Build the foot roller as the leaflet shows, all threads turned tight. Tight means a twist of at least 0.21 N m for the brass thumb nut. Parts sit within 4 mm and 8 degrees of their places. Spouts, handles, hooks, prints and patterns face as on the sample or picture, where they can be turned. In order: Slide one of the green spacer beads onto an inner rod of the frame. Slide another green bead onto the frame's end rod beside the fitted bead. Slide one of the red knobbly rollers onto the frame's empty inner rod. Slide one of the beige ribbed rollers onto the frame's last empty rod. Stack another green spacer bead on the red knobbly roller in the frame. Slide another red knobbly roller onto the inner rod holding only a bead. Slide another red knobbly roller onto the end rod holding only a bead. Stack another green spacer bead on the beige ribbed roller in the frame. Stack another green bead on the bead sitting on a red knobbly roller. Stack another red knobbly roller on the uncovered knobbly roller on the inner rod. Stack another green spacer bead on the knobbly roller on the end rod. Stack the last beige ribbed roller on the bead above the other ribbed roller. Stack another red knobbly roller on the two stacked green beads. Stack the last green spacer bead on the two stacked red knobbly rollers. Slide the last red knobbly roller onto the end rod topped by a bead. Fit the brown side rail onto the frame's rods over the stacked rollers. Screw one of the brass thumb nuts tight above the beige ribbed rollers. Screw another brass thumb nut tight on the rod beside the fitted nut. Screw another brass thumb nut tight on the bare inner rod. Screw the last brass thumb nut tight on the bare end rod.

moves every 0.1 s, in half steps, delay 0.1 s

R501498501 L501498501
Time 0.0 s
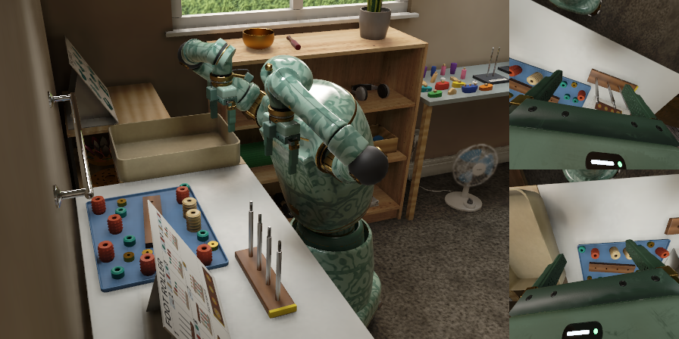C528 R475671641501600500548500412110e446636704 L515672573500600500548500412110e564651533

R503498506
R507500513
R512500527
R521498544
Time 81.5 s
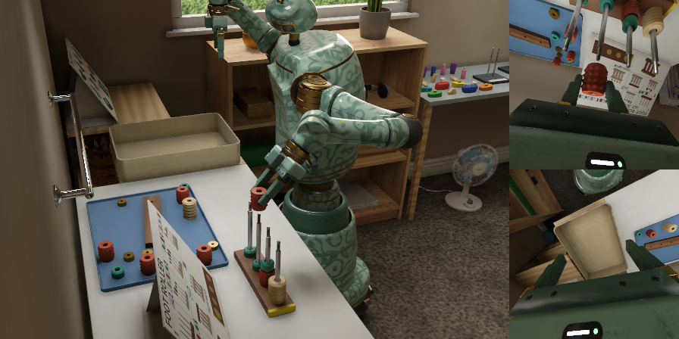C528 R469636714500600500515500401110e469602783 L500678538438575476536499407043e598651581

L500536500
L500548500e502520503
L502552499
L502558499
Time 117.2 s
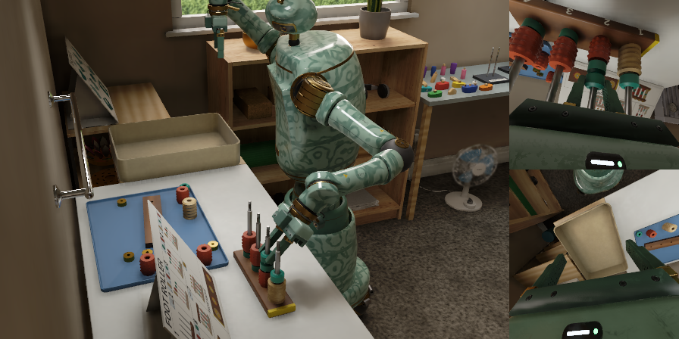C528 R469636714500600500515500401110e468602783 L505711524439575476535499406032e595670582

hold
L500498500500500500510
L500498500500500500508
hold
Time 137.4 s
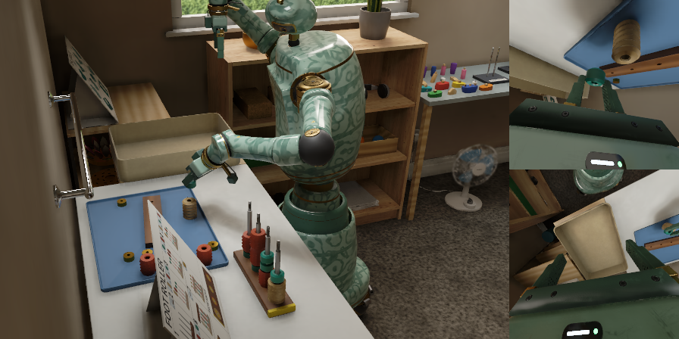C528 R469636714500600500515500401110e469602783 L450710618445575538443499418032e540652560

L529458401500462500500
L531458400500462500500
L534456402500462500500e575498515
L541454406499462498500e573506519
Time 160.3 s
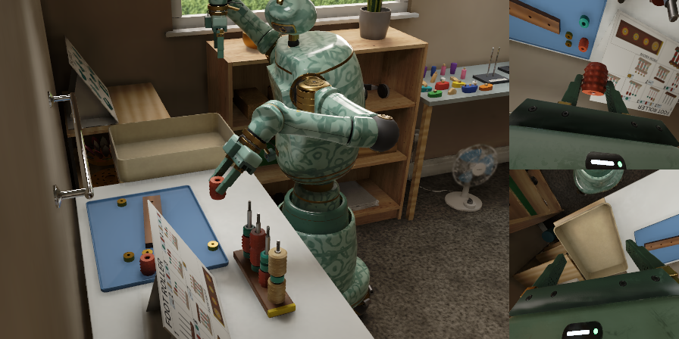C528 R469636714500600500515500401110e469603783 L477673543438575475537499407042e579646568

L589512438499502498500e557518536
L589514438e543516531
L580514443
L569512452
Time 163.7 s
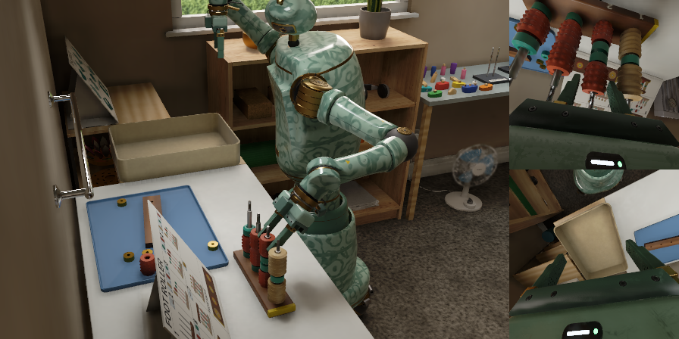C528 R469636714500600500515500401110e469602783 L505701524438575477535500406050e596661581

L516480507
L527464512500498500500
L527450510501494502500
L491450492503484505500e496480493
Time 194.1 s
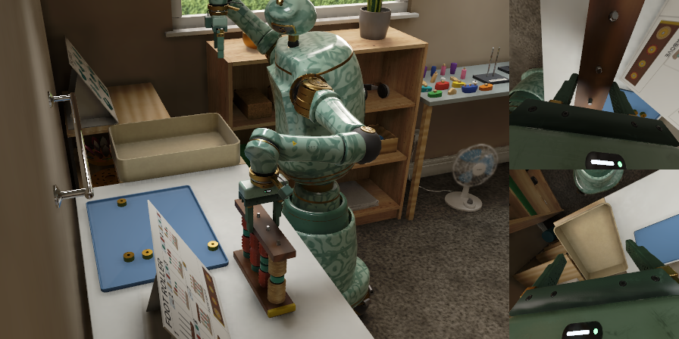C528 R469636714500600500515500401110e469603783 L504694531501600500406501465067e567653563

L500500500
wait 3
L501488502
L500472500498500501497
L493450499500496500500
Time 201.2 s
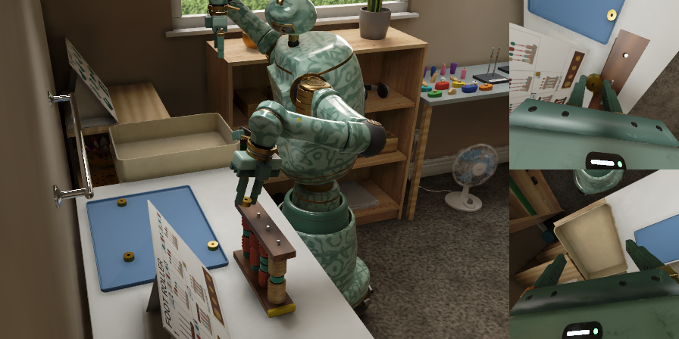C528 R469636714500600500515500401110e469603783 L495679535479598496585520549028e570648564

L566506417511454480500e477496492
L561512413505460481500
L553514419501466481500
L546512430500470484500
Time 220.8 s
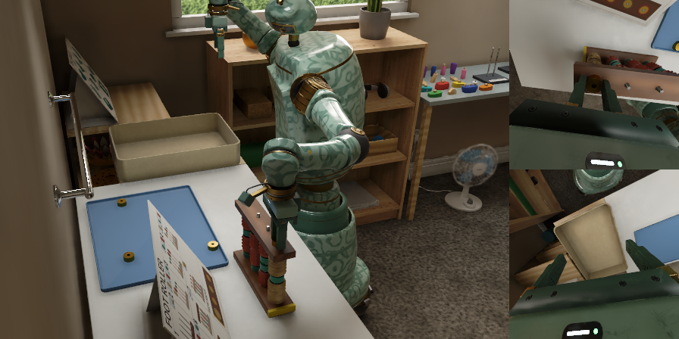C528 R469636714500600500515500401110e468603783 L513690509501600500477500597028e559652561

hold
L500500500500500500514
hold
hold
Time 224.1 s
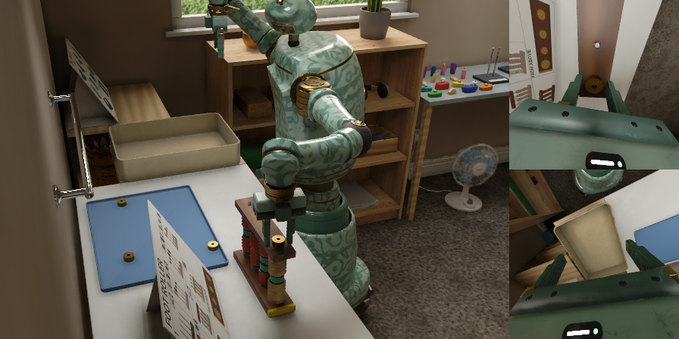C528 R469636714500600500515500401110e469602783 L513690509502600500597498522042e560648561

L501500502500500500460
L501500502500500500460
L500498500500500500460
L500498500
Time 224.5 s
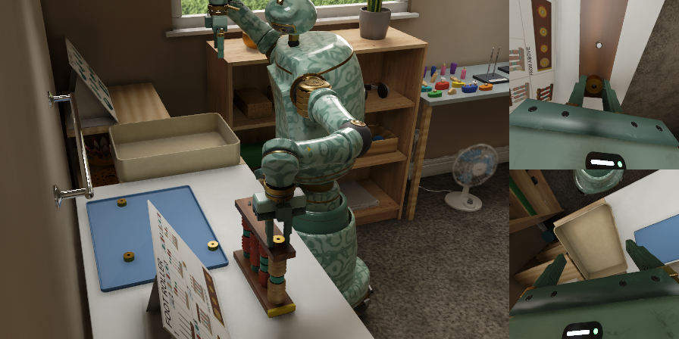C528 R469636714500600500515500401110e469602783 L513690509502600500597498524028e560648561

L500498500500508500500
L500498500500544500500
L500498500500582500500
L500498500500602500500
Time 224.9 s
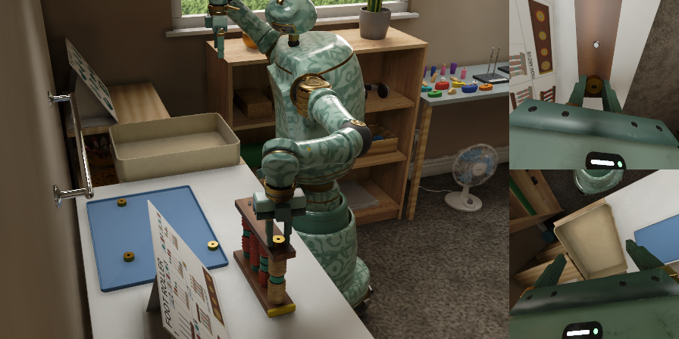C528 R469636714500600500515500401110e469602783 L513690509502600500599498510028e560648562

L500498500500604500500
L500498500500604500500e498510497
L500498500500606500500
L500498500500606500500
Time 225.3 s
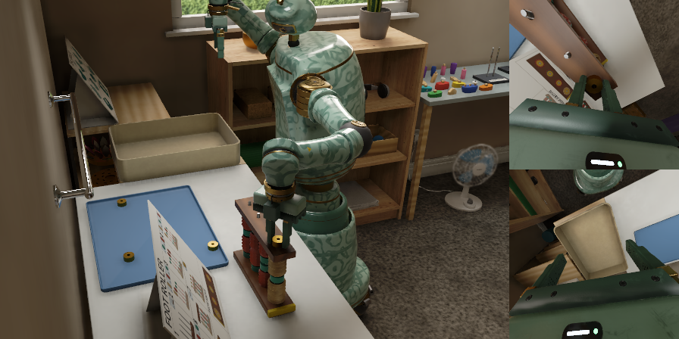C528 R469636714500600500515500401110e469602783 L513690509502600500579499438028e560649562

L500500500500604500500
L500500500500604500500
L500500500500604500500
L500500500500604500500
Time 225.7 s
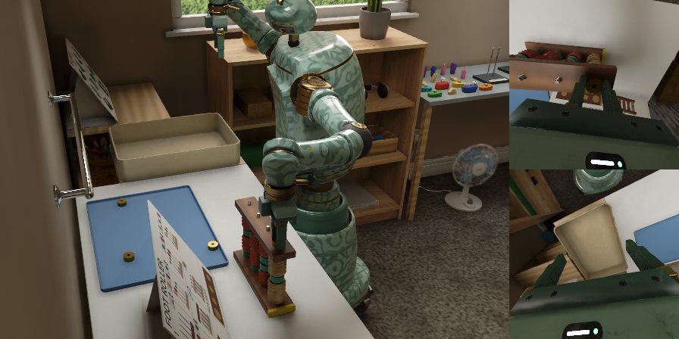C528 R469636714500600500515500401110e469602783 L513690509501600499502499400028e561649562

Re499500498 L500500500500606500500e496510500
L500500500500604500500
L500500500500604500500
L500500500500604500500
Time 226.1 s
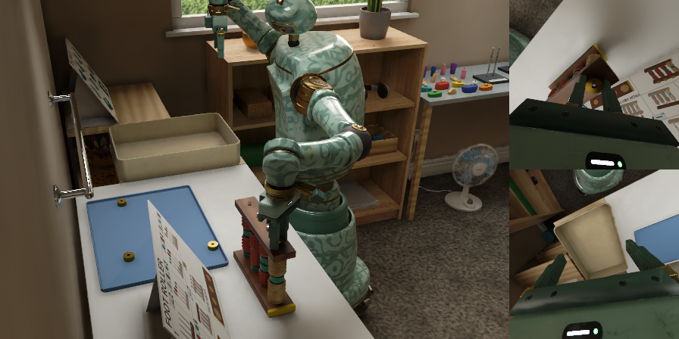C528 R469636714500600500515500401110e468603783 L513690509501600499438500422028e560651562

L500500500500604500500
L500500500500604500500
L500500500500604500500
L501500502499606498500e497508499
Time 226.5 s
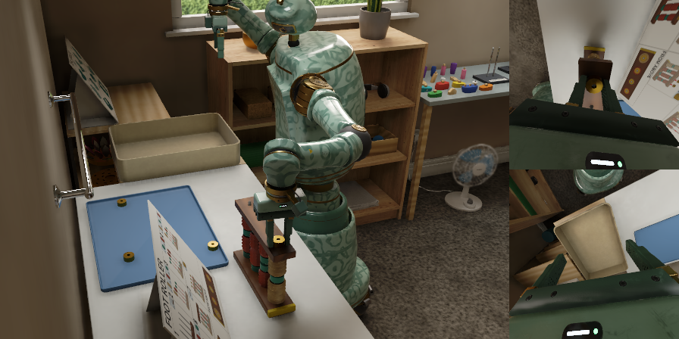C528 R469636714500600500515500401110e469603783 L513691509500600500401500488028e560651561

L501500502499606498500
L501500502500604500500
L501500502500604500500
L500500500500604500500
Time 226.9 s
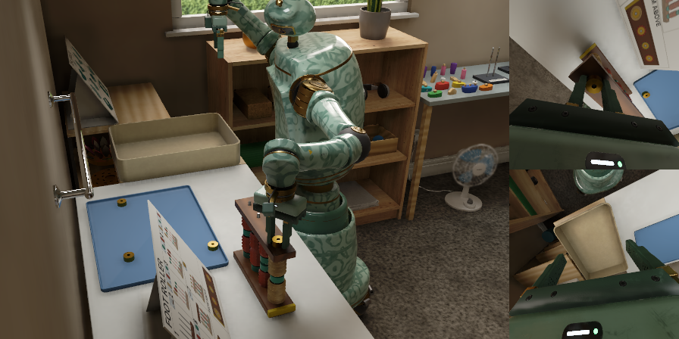C528 R469636714500600500515500401110e469603783 L513691509500600500428500569028e560652561

L500500500500598500500
L500500500500560500500
L501500502500522500500
hold
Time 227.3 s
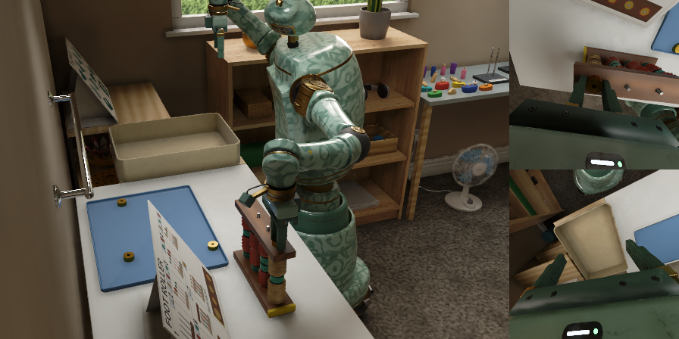C528 R469636714500600500515500401110e469603783 L513691509501600500475500597028e559652561

hold
L502500499500498500514
hold
hold
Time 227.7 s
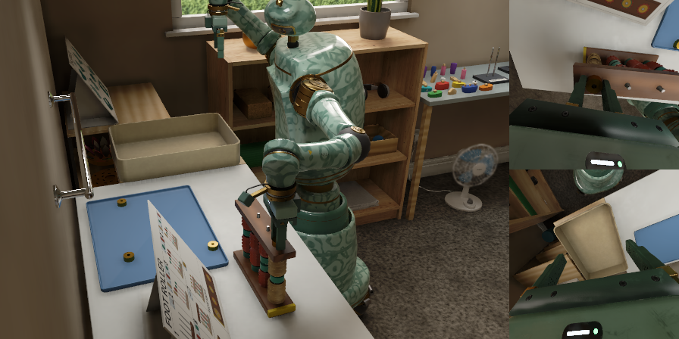C528 R469636714500600500515500401110e469603783 L513691509501600500477500597030e559652561

L501498502
L501498502500494500500
L501498502500458500500
L500498500500416500500
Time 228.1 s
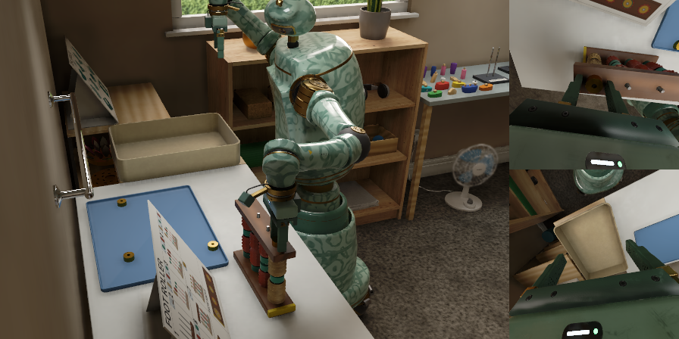C528 R469636714500600500515500401110e469603783 L513691509501600500471500596042e560652561

L500498500500398500500
L500500500500396500500
L501500502500396500500
L503498501500396500500
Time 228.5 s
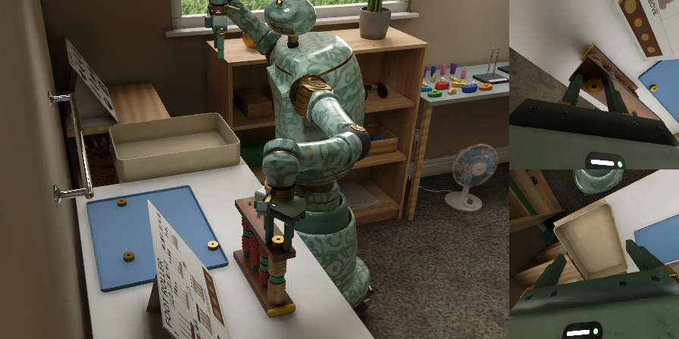C528 R469636714500600500515500401110e469603783 L513691509501600500419500558042e560650561

L500498500500396500500e503502501
L500498500500396500500
L500498500500396500500
L501500502500396500500
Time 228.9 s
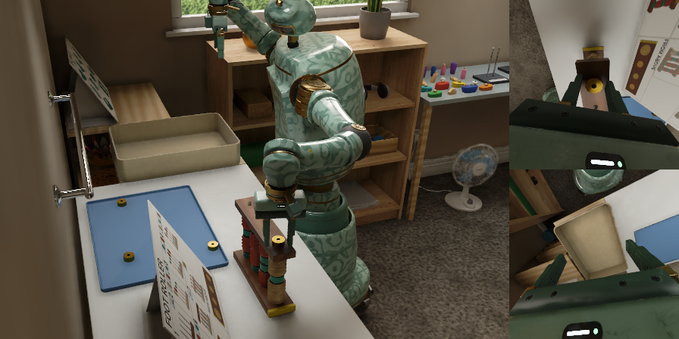C528 R469636714500600500515500401110e469603783 L513690509500600500401500484042e560650561

L501500502500396500500
L500498500500396500500
L500498500500396500500e500500500
L501500502500396500500
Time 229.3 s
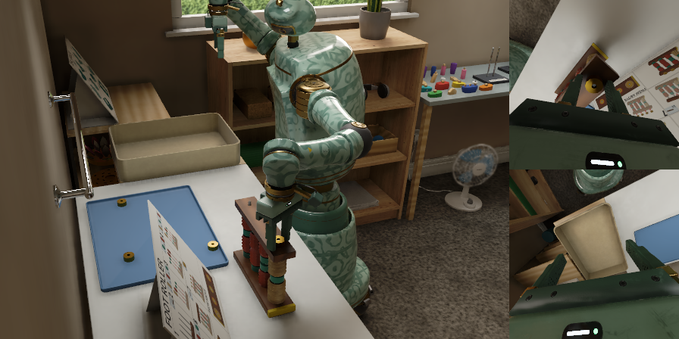C528 R469636714500600500515500401110e469603783 L513690509501600499442500419042e561649562

L503500501500396500500
L502498499500396500500
L500498500500396500500
L501500502500396500500
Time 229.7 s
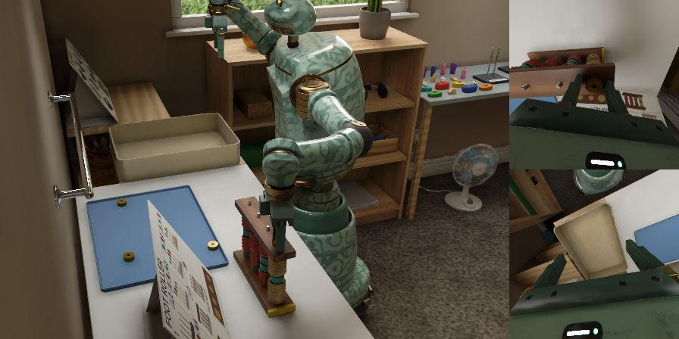C528 R469636714500600500515500401110e469603783 L513690509501600499526499403042e561647562

L501500502500396500500e500502500
L500498500501396502500
L500498500501396502500
L503500501500396500500
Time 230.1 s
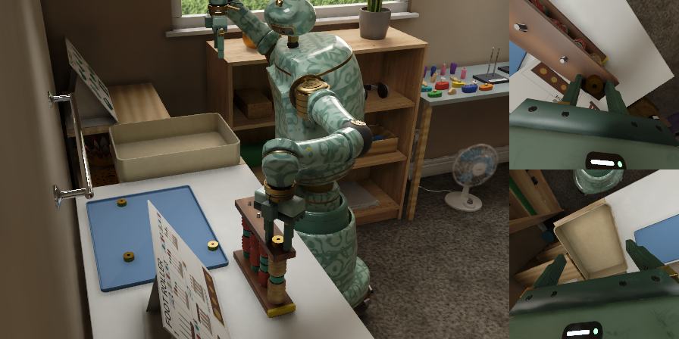C528 R469636714500600500515500401110e469603783 L513690509501600500586499450042e560647562

L503498501500396500500
L501498502500402500500
L500500500500438500500
hold
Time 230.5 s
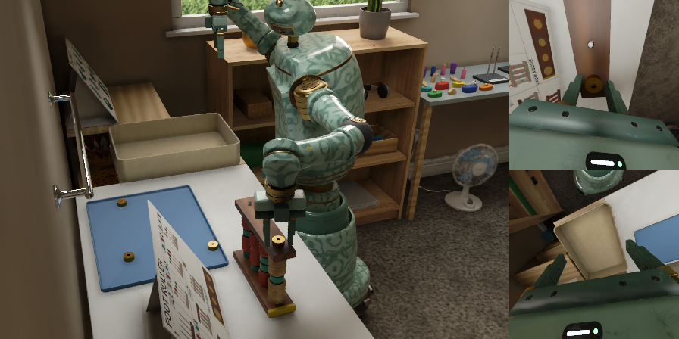C528 R469636714500600500515500401110e469603783 L513690509501600500599499514042e561646562

hold
L501498502500500500460
L501498502500500500460
L500498500500502500460
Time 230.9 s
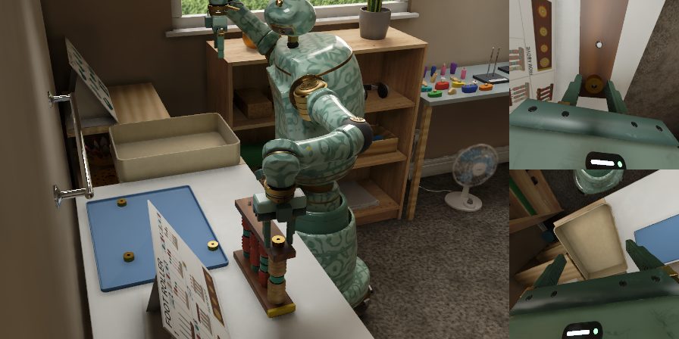C528 R469636714500600500515500401110e469603783 L513690509501600500597499524042e561645562

L500498500500502500490
L500498500500506500490
L500498500500542500490e500510500
L502498499500580500500
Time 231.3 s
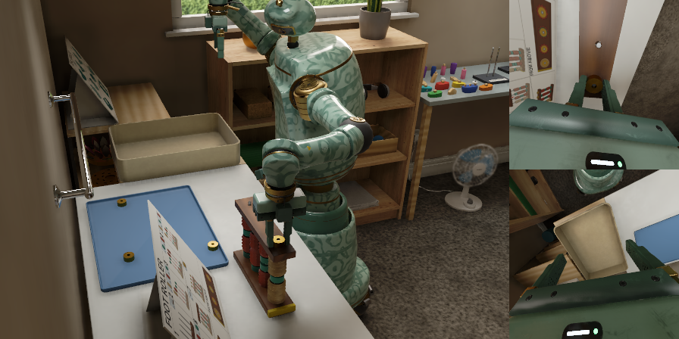C528 R469636714500600500515500401110e469603783 L513690509501600500598499518028e561646562

L500498500500598500500
L500498500500602500500
L500498500500602500500
L500500500500602500500
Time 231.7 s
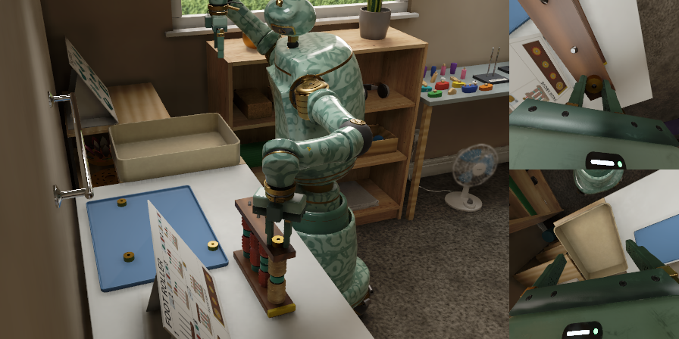C528 R469636714500600500515500401110e469603783 L513690509501600500590499456028e560647562

L500500500500602500500
L500500500500602500500e499510498
L500500500500602500500
L500500500500602500500
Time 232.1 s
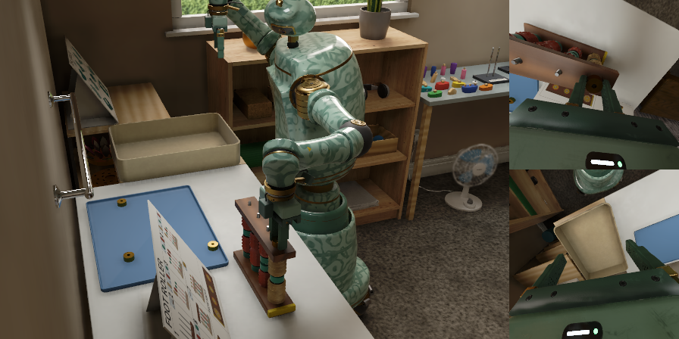C528 R469636714500600500515500401110e469603783 L513690509501600499525499403028e561648562

L500500500500602500500
L500500500500602500500
L500500500500602500500
L500500500500602500500
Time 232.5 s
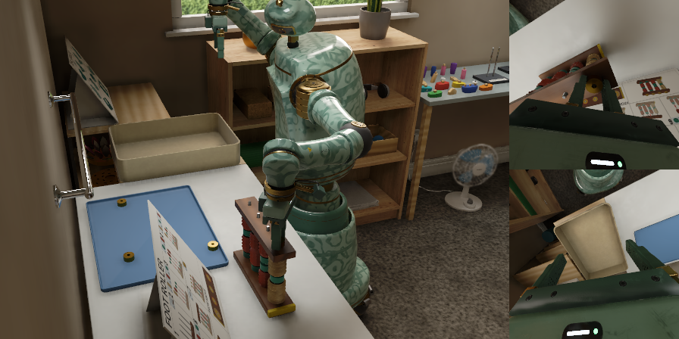C528 R469636714500600500515500401110e469603783 L513691509501600499451500413028e561649562

L500500500500602500500e499508498
L500500500500602500500
L500500500500602500500
L500500500500602500500
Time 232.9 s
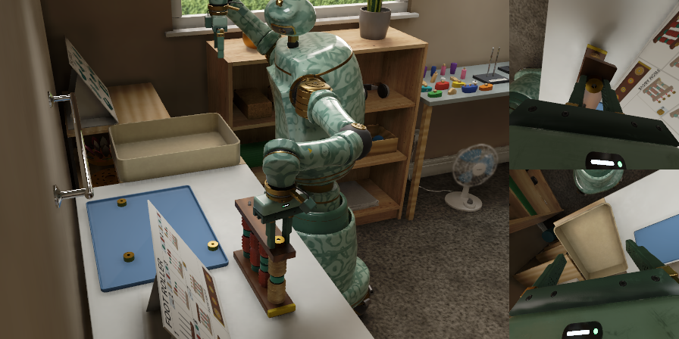C528 R469636714500600500515500401110e469603783 L513691509501600500408500462028e560650562

L500500500500602500500
L500500500500602500500e499506498
L500500500500600500500
L500500500500600500500
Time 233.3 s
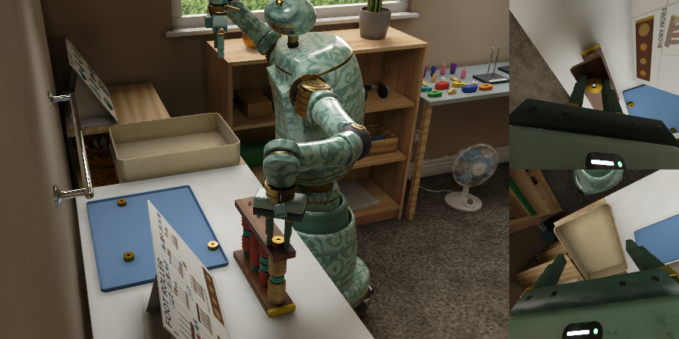C528 R469636714500600500515500401110e469603783 L513691509500600500407500537028e560650561

L502500499500602500500
L502500499500596500500e499506498
L500500500500560500500
L500500500500524500500
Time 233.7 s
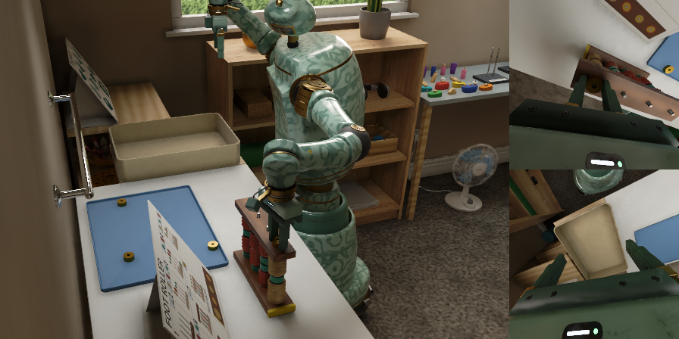C528 R469636714500600500515500401110e468603783 L513691509501600500460500592029e559651561

L503500501
hold
hold
hold
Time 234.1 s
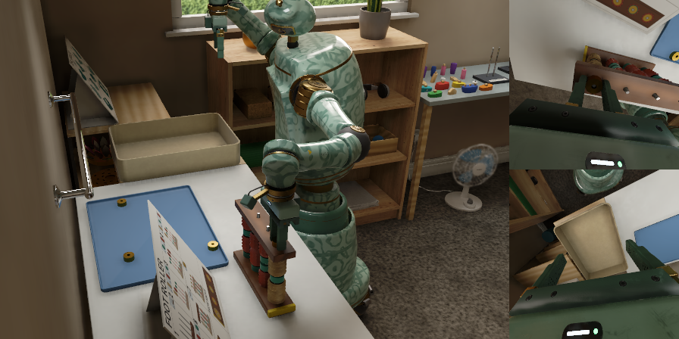C528 R469636714500600500515500401110e469603783 L513691509501600500464500593029e560651561

hold
L503500501500514500500
L503500501500522500500
L502500499500518500500
hold
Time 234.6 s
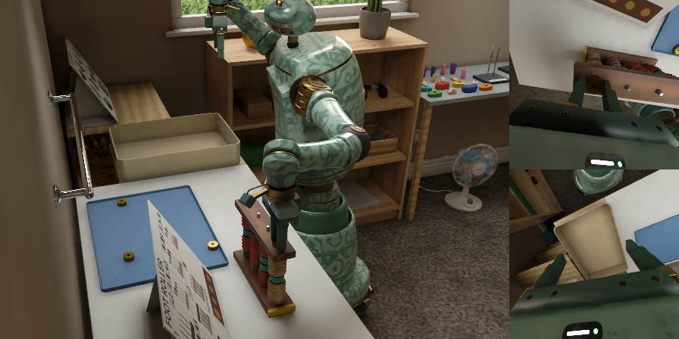C528 R469636714500600500515500401110e469603783 L513691509501600500474500596029e560651561

hold
L502500499500502500510
L502500499500502500509
hold
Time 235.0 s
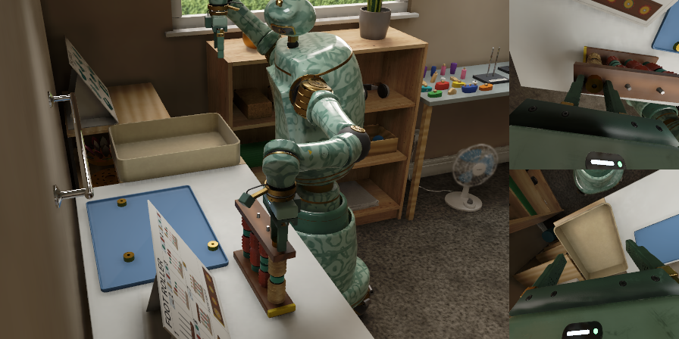C528 R469636714500600500515500401110e469603783 L513691509501600500475500597039e560651561

hold
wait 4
L499500503
hold
hold
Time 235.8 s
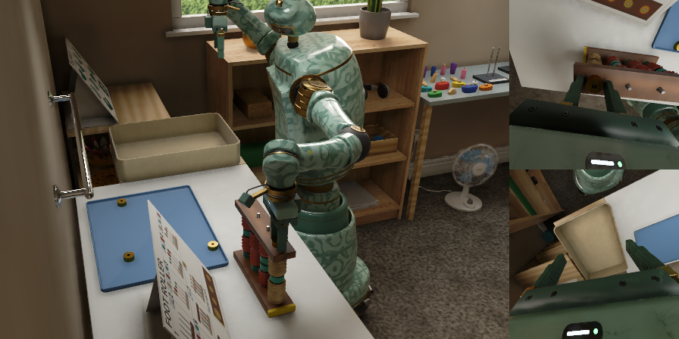C528 R469636714500600500515500401110e469603783 L513691509501600500475500597038e560651561

hold
L500488500
L498474501500498500500
L489456509499490503500
L474446519499478503503
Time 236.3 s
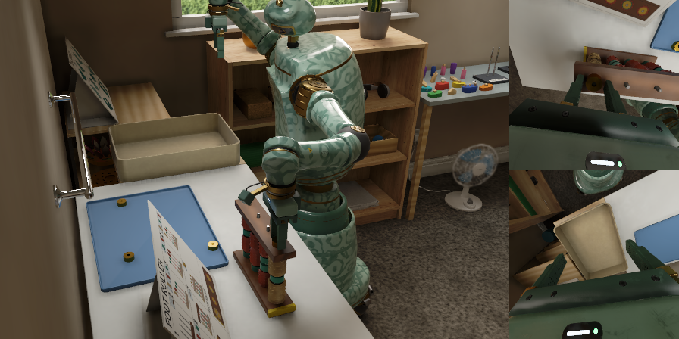C528 R469636714500600500515500401110e469603783 L512687510501600500473500596038e559650561

L447460540501456506500
L420482557502436508500
L409492563505428509500
L408494564507426512503
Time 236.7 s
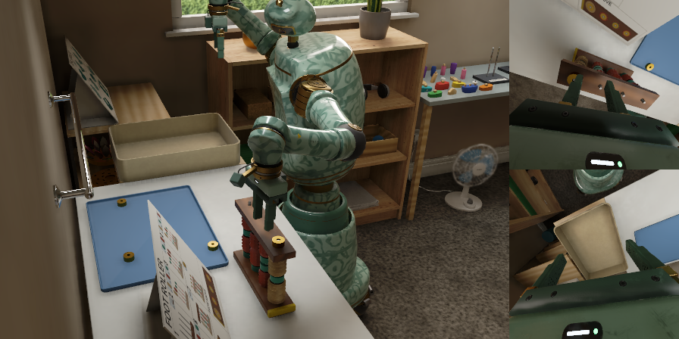C528 R469636714500600500515500401110e469603783 L501680517496600499446499584041e556649561

L409494567509426511500
L415494569509424511500
L425494579511422512500
L436496587514422513500
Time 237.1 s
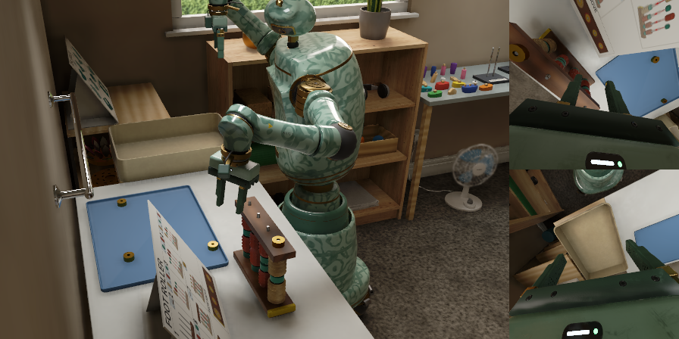C528 R469636714500600500515500401110e469603783 L482679531489599500410490543044e550648560

L444508587516420512500
L440522580519418512500
L428540555519422512500
L415554528519430510500e452502497
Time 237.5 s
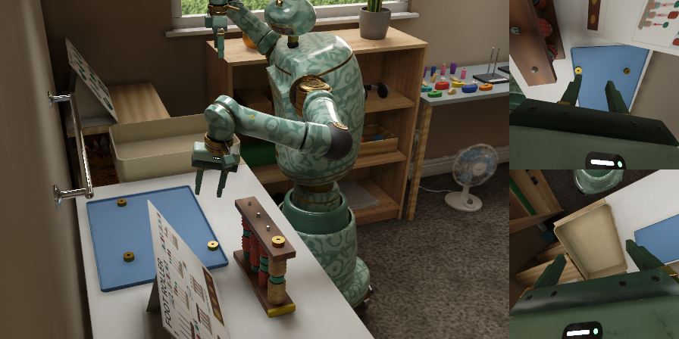C528 R469636714500600500515500401110e469603783 L466682551478598500405479476044e545649560

L409562510519436510500e442500499
L410562503518440511500e437502503
L410562500517440509500
L410562500518442508500
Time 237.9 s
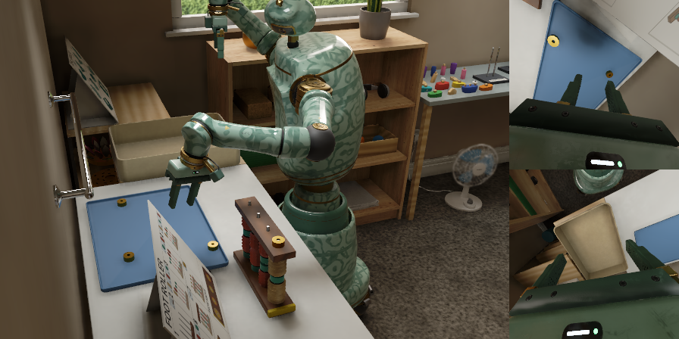C528 R469636714500600500515500401110e468603783 L449694554472596502425479437044e535649560

L408562499519442510500
L408562499519442510500
L409562498519442510500
L414562498519446510500
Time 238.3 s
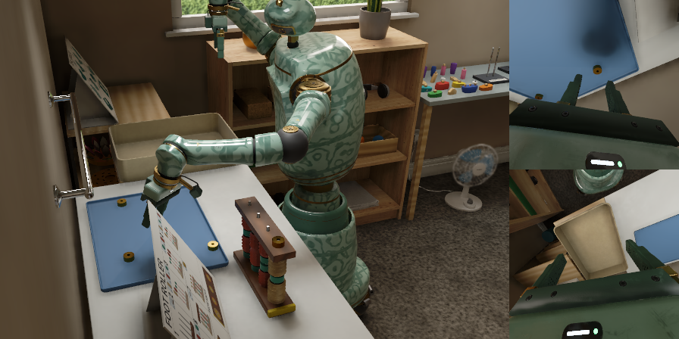C528 R469636714500600500515500401110e469603783 L429708554466594502461488409044e519653564

L432566497516458507500
L452564497510470506500
L475550496505482504500
L493532495
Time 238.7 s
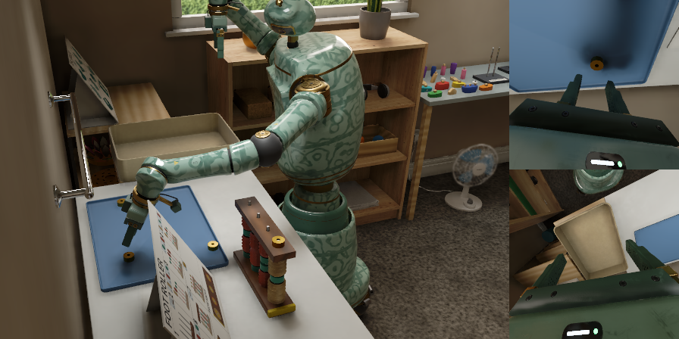C528 R469636714500600500515500401110e469603783 L414722555461592502492499400044e504660571

L500514496
L501504497e498496501
L502500499500500500500
hold
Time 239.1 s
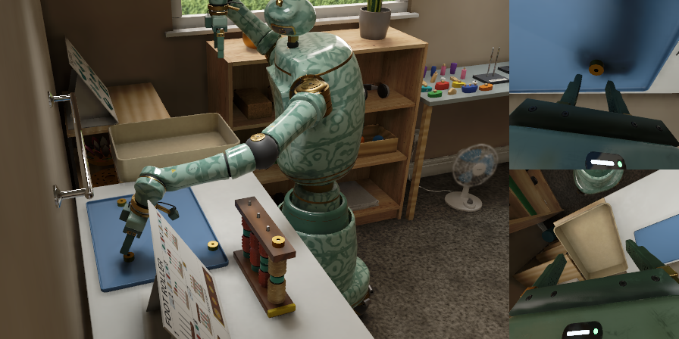C528 R469636714500600500515500401110e469603783 L412727554460592502495500400044e502661572

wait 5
L502498499
hold
hold
hold
L501508502
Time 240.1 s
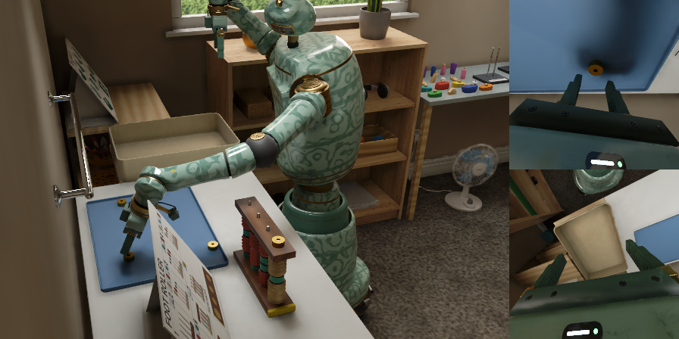C528 R469636714500600500515500401110e469603783 L413727554460592502495500400044e503661572

L503518501
L502528499
L502532499
L501524502501500502500
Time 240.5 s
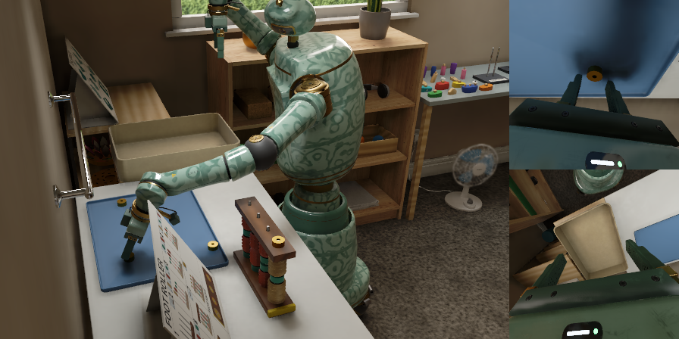C528 R469636714500600500515500401110e469603783 L413732554461592502495500400044e502664573

L501514502
L500506500
hold
hold
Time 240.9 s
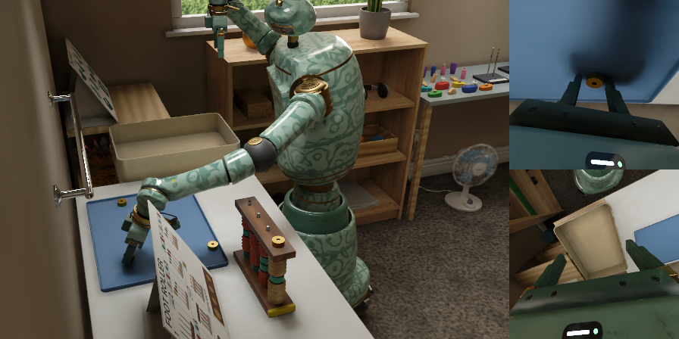C528 R469636714500600500515500401110e469603783 L413734554460592502495500400044e501665573

L503498501500500500460
L503498501500500500460
L500498500500500500472
L500498500
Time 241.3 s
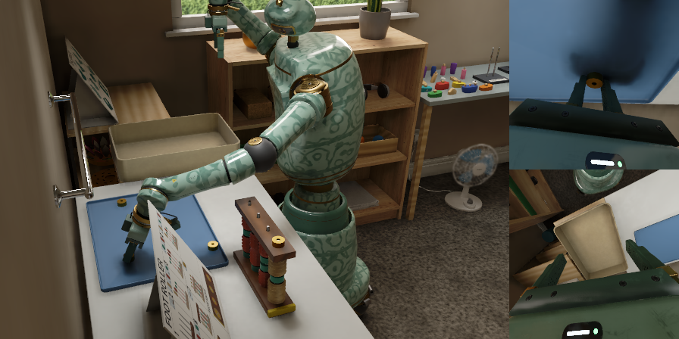C528 R469636714500600500515500401110e469603783 L413734554460592502495500400028e502665573

hold
hold
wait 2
L501488502498500501500
L503474501
